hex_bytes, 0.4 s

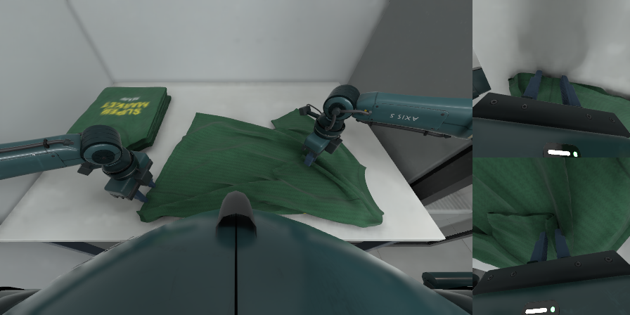R 235 443 338, 0 100 0, 74 0 67, 16. L -258 464 237, 1 100 3, 19 -3 98, 36. Base. Head 0 52. Camera 1279, 0 79 62, 100 0 0

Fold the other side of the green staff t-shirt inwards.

80382B83A800800800DEE7FC85B807800800800D7B800800800800800
